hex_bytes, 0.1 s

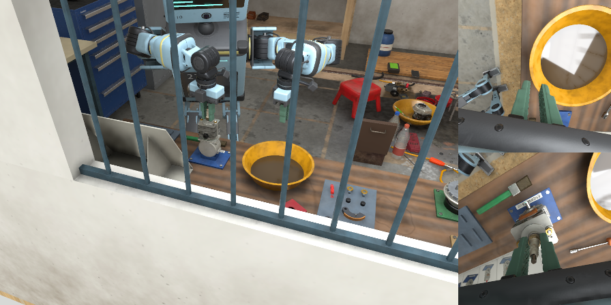R -79 662 1100, 0 100 2, 83 1 -55, 18. L 187 676 1110, 0 100 -1, -49 -1 -87, 16. Base. Camera 846, -1 60 80, 100 1 0

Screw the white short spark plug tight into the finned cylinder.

80A8058018117F8993FFF800800800800800800DBB800800800
